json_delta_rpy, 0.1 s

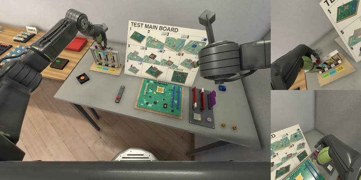R 420 -246 273, 56 9 -82, 23 -97 5, 19, tips 15 23 125, 15 70 125, 6 44 74, -10 40 66, -21 39 60. L 686 188 153, 1 0 -100, -97 25 -1, 0, tips 8 -38 125, 25 -56 125, 7 -44 69, -10 -42 63, -22 -41 56. Base. Head 0 56. Camera 94 -1 587, 56 0 -83, 0 -100 0

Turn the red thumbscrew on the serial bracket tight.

{"left": {"thumb": {"thumb_x": -2.0, "thumb_y": 1.0, "thumb_z": -0.7}, "index": {"index_x": 1.5, "index_y": -1.9, "index_z": -0.9}}}
